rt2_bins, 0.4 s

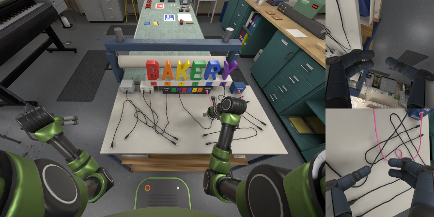R 523 -329 99, 48 -38 -79, 4 -89 46, 32, tips 0 -25 129, 12 24 131, -12 24 130. L 424 488 153, 48 -12 -87, -10 98 -19, 21, tips 0 20 130, 12 -18 131, -12 -18 131. Base. Head 0 55. Camera 105 1 739, 57 0 -82, 0 -100 0

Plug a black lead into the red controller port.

0 100 144 115 170 164 44 191 128 128 128 128 128 128 128 128 128 128 128 128 128 128 128 213 128 128 128 128 128 128 128 128 128 128 128 128 128 128
